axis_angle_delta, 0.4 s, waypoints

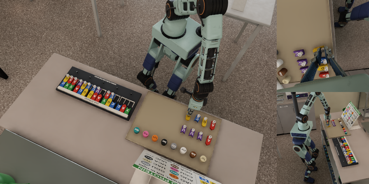R 272 372 48, 0 -1 -100, -89 -46 0, 14. Base. Camera 857 513 1188, -36 -33 -87, -71 71 2

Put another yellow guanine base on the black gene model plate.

position: 0.0 0.0 1.0; rotation: 0.25 -0.21 0.95 0.6; gripper: 0.8
base: 0.0 0.0 0.0
